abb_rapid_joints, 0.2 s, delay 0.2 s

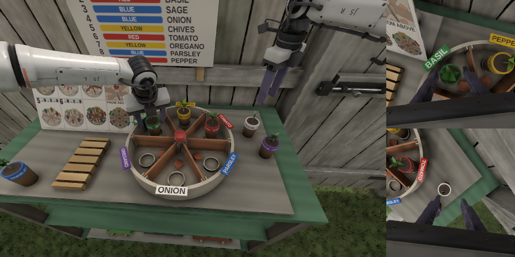R joints 110 33 -114 58 -69 88 -11, 593 -308 203, 0 0 -100, 52 -85 0, 56. L joints 104 16 -118 79 -92 65 81, 603 110 100, 33 10 -94, 28 -96 0, 69. Torso joints 373. Base. Head -5 46. Camera 150 -7 523, 69 -6 -72, -9 -100 0
T_ROB_R: MoveAbsJ [110.1,33.4,-114.1,57.8,-69.1,88.4,-10.8], vmax, fine, tool0;
T_ROB_R: g_MoveTo 56.3;
T_ROB_L: MoveAbsJ [103.9,16.2,-117.9,79.3,-92.4,65.2,81.0], vmax, fine, tool0;
T_ROB_L: g_MoveTo 68.8;
Set_torso [373.1];
Set_base [0.0,0.0,0.0];
Set_head [-5.1,46.0];

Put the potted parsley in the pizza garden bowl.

T_ROB_L: MoveAbsJ [109.7,17.6,-114.0,79.5,-87.8,71.5,77.3], vmax, fine, tool0;
